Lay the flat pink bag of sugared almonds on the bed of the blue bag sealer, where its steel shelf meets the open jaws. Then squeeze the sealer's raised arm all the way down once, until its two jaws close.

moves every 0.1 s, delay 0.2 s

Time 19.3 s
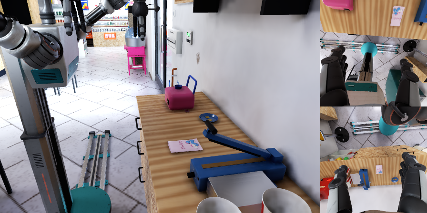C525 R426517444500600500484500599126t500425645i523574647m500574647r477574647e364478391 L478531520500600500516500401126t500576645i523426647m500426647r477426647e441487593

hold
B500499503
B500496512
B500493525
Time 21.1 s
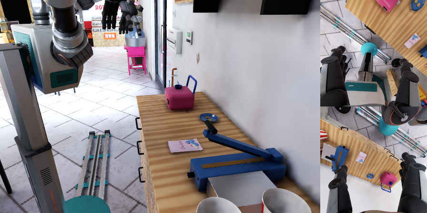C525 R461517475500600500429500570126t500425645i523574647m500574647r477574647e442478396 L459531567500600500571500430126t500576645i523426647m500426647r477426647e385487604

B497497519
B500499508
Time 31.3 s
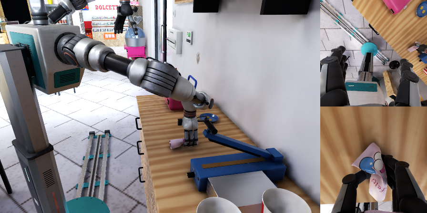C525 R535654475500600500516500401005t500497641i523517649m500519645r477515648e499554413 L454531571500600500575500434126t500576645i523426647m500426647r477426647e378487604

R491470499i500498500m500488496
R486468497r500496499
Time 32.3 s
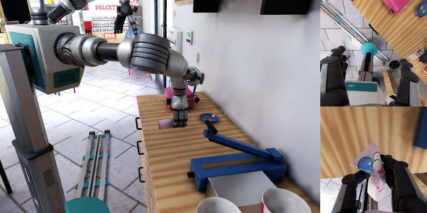C525 R521626472500600500516500401004t500495642i523516649m500517646r477513648e493533403 L454531571500600500575500434126t500576645i523426647m500426647r477426647e378487604

hold
hold
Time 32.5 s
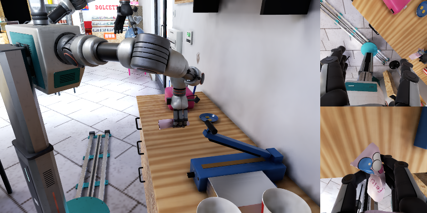C525 R522627472500600500516500401004t500495642i523516649m500517646r477513648e493533403 L454531571500600500575500434126t500576645i523426647m500426647r477426647e378487604

hold
hold
hold
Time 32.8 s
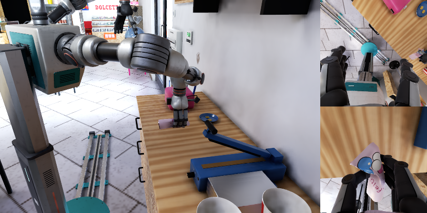C525 R522627472500600500516500401004t500495642i523516649m500517646r477513647e493533403 L454531571500600500575500434126t500576645i523426647m500426647r477426647e378487604

Rm500488496
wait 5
Rm500488495
hold
hold
hold
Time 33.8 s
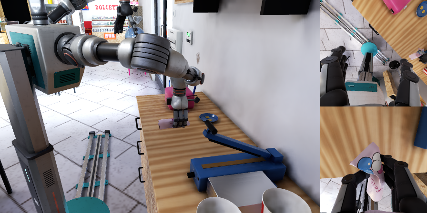C525 R522627472500600500516500401004t500494642i523516649m500516646r477513647e493533403 L454531571500600500575500434126t500576645i523426647m500426647r477426647e378487604

hold
hold
hold
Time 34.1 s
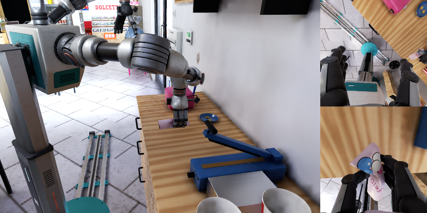C525 R522627472500600500516500401004t500494642i523516649m500516645r477512647e493533403 L454531571500600500575500434126t500576645i523426647m500426647r477426647e378487604

hold
hold
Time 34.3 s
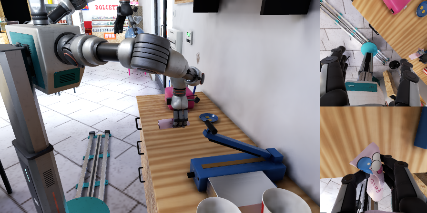C525 R522627472500600500516500401004t500494642i523516649m500516645r477512647e493533403 L454531571500600500575500434126t500576645i523426647m500426647r477426647e378487604

hold
hold
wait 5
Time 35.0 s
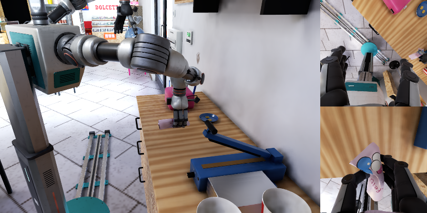C525 R522627472500600500516500401004t500494642i523515649m500515645r477512647e493533403 L454531571500600500575500434126t500576645i523426647m500426647r477426647e378487604

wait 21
R498499496500502500500
R496499490500505500500e494494494
R493498481500508501500e490485491
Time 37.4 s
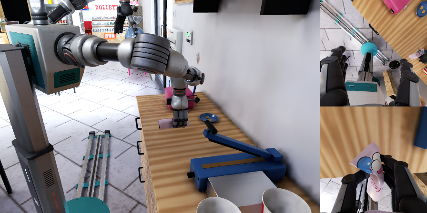C525 R522627472500600500515500401004t500494642i523515649m500515645r477512647e493533403 L454531571500600500575500434126t500576645i523426647m500426647r477426647e378487604

R491498474501512501500e486476489
R488498466500515501500e482471488
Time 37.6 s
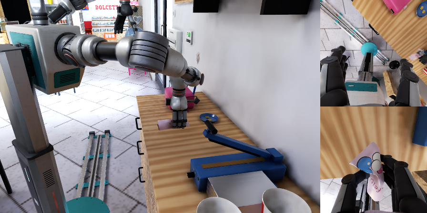C525 R520626469499600500511500401004t500494642i523515649m500515645r477512647e491531402 L454531571500600500575500434126t500576645i523426647m500426647r477426647e378487604

R487497462500517502500
R487497460500518502500
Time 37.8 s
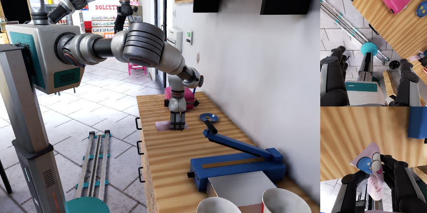C525 R518626463499600501500501400004t500494642i523515649m500515645r477512647e488526400 L454531571500600500575500434126t500576645i523426647m500426647r477426647e378487604

R488497460500519502500
R490497461501519502500
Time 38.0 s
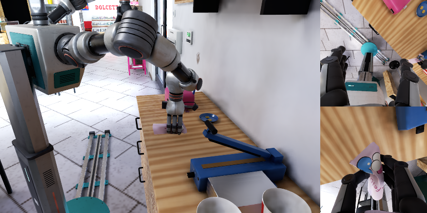C525 R515625454497600501487500401004t500494642i523515649m500515645r477512647e484519397 L454531571500600500575500434126t500576645i523426647m500426647r477426647e378487604

R492498461501518502500
R494499461500518502500
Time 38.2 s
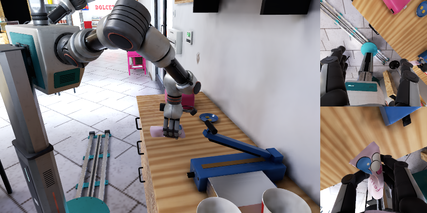C525 R512625443496600502469501405004t500493643i523515649m500515645r477512647e476510394 L454531571500600500575500434126t500576645i523426647m500426647r477426647e378487604

R496499462500518502500
R499498460500519501500
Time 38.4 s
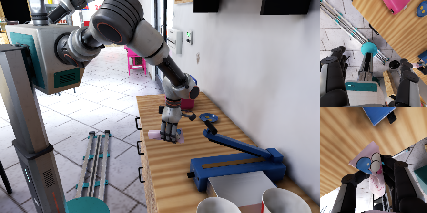C525 R510624437495600503459501409004t500493643i523515649m500515645r477512647e474508393 L454531571500600500575500434126t500576645i523426647m500426647r477426647e378487604

R500498458501519501500
R503499457501518501500e479501487
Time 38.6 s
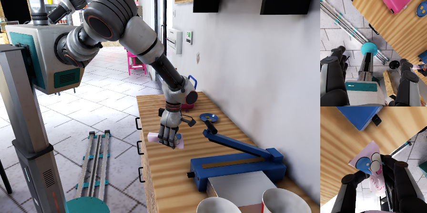C525 R509624428494600504446500416004t500493643i523515649m500515645r477512647e470505391 L454531571500600500575500434126t500576645i523426647m500426647r477426647e378487604

R505500457501518501500
R508500459501518501500m500489496
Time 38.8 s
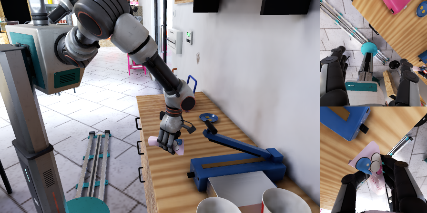C525 R510624419494600506435501424004t500493643i523515649m500515645r477512647e465504389 L454531571500600500575500434126t500576645i523426647m500426647r477426647e378487604

R512500461501518501500
R514500465501519501500
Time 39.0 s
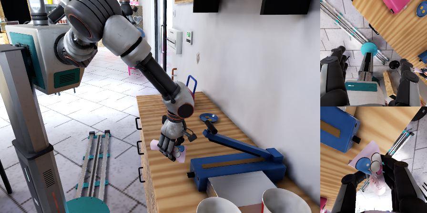C525 R511624409494600507425501434004t500493643i523515649m500515645r477512647e461505387 L454531571500600500575500434126t500576645i523426647m500426647r477426647e378487604

R516501468501518501500
R519502473501518501500
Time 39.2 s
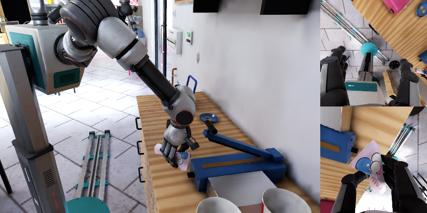C525 R514624400495599510416501446004t500493643i523515649m500515645r477512647e459507385 L454531571500600500575500434126t500576645i523426647m500426647r477426647e378487604

R523502476500518501500
R532504479500514500500
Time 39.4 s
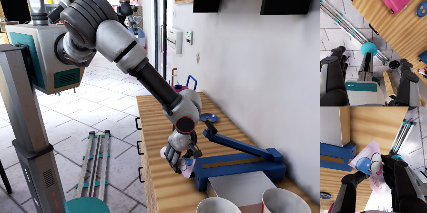C525 R519624392495599512408500461004t500493643i523515649m500515645r477512647e459510384 L454531571500600500575500434126t500576645i523426647m500426647r477426647e378487604

R542506483500509500500
R549508492500506500500
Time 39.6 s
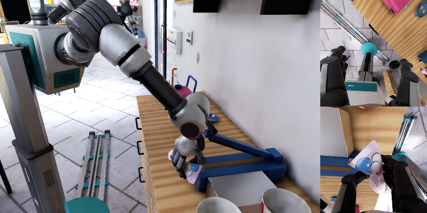C525 R523625388496599512404500470004t500493643i523515649m500515645r477512647e461512384 L454531571500600500575500434126t500576645i523426647m500426647r477426647e378487604

R552509500500505500500
R552509506500504499500
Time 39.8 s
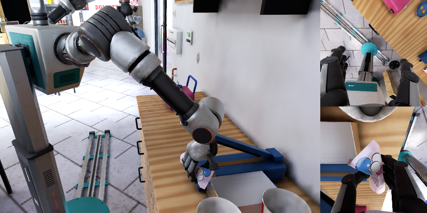C525 R533626385496599513403500476004t500493643i523515649m500515645r477512647e467517385 L454531571500600500575500434126t500576645i523426647m500426647r477426647e378487604

R550509509499504499500
R542509510499503499500
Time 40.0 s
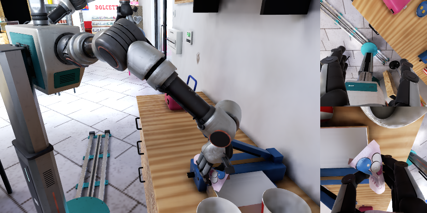C525 R547628386497599514402500480004t500493643i523515649m500515645r477512647e479527391 L454531571500600500575500434126t500576645i523426647m500426647r477426647e378487604

R534509512498502499500
R528509514497501499500
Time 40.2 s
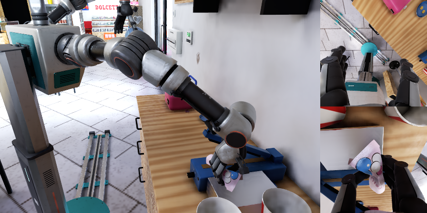C525 R555630387497599514402500483004t500493643i523515649m500515645r477512647e483531394 L454531571500600500576500434126t500576645i523426647m500426647r477426647e378487604

R524511516496501499500
R519512516495500499500
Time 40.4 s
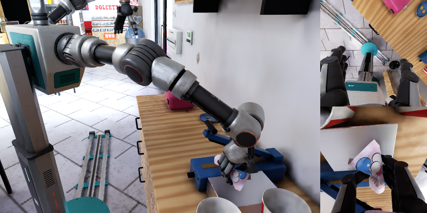C525 R562632390498599513401500484004t500493643i523515649m500515645r477512647e488537398 L454531571500600500575500434126t500576645i523426647m500426647r477426647e378487604

R514512514495500499500
R510511511496500499500
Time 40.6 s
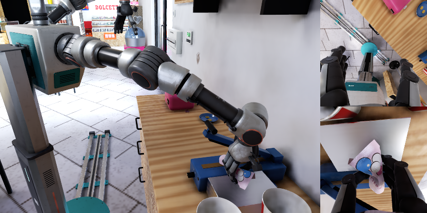C525 R567634393498600510401500484004t500493643i523515649m500515645r477512647e492542403 L454531571500600500575500434126t500576645i523426647m500426647r477426647e378487604

R507510508497500499500
R503506504498500499500
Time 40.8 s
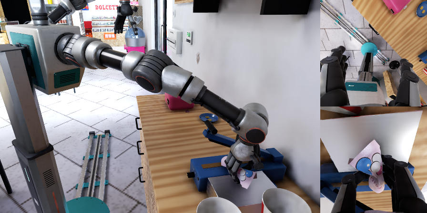C525 R570637396499600506401500484004t500493643i523515649m500515645r477512647e495546406 L454531571500600500575500434126t500576645i523426647m500426647r477426647e378487604

hold
hold
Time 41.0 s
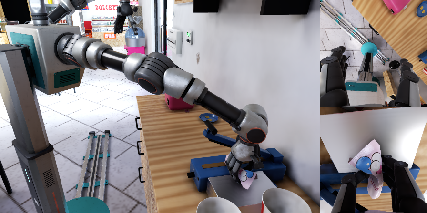C525 R571639398499600504401500484004t500493643i523515649m500515645r477512647e496548408 L454531571500600500575500434126t500576645i523426647m500426647r477426647e378487604

hold
hold
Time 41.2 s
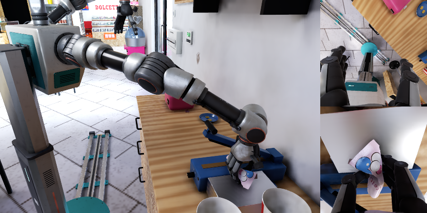C525 R571639398500600504401500484004t500493643i523516649m500515645r477511647e496548408 L454531571500600500575500434126t500576645i523426647m500426647r477426647e378487604

hold
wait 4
Rt500489503i500499498m500500502r500505500
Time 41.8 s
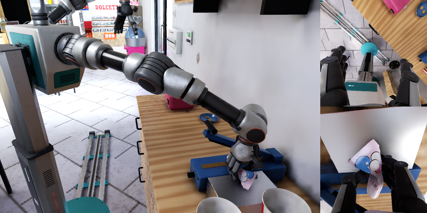C525 R571639398500600504401500484004t500493643i523516649m500515645r477511647e496548407 L454531571500600500575500434126t500576645i523426647m500426647r477426647e378487604

Rt500480502i500505497m500506502r500512499
Rt500472502i500513497m500514502r500517500
Rt500474500i500517498m500518500r500517499
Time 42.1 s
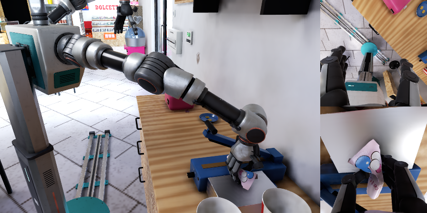C525 R571639398500600504401500484005t500493643i523515649m500515645r477511647e496548407 L454531571500600500575500434126t500576645i523426647m500426647r477426647e378487604

Rt500480500i500519500m500519500r500518500
Rt500484500i500519501m500518500r500518500
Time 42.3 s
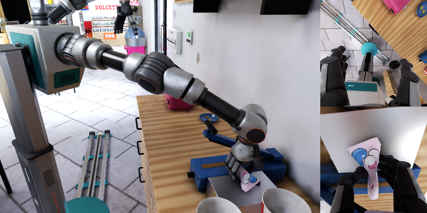C525 R571639398500600504401500484023t500479645i523519646m500519647r477520646e496548407 L454531571500600500575500434126t500576645i523426647m500426647r477426647e378487604

Rt500486500i500517501m500516500r500517500
Rr500512500
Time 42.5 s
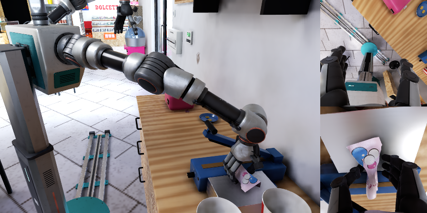C525 R571639398500600504401500484053t500463645i523533646m500533647r477532646e496548407 L454531571500600500575500434126t500576645i523426647m500426647r477426647e378487604

hold
hold
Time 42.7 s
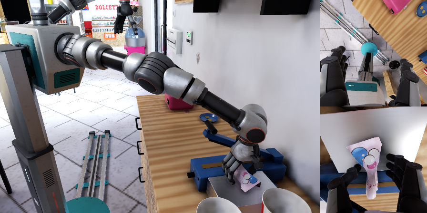C525 R571639398500600504401500484069t500456645i523543647m500543647r477543647e496548407 L454531571500600500575500434126t500576645i523426647m500426647r477426647e378487604

hold
hold
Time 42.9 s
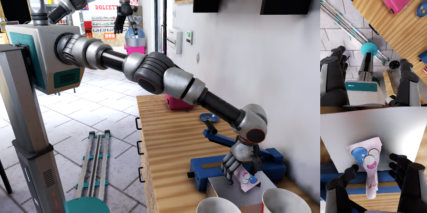C525 R571639398500600504401500484075t500453645i523546647m500546647r477546647e496548407 L454531571500600500575500434126t500576645i523426647m500426647r477426647e378487604

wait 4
R500498500
R500492499
R500486499
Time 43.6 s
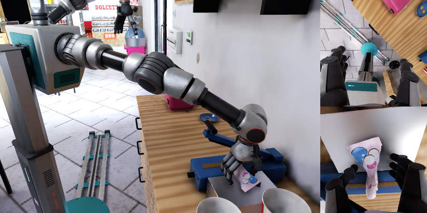C525 R571639398500600504401500484077t500452645i523547647m500546647r477547647e496548407 L454531571500600500575500434126t500576645i523426647m500426647r477426647e378487604

R500482499
R500481498
